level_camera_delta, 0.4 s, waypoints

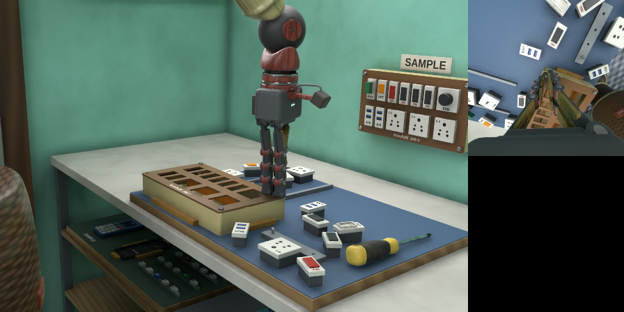R 84 296 948, 1 100 0, -51 0 -86, 8. Camera 380, 1 25 97, 100 -2 0

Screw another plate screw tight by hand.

R506500502502615500498
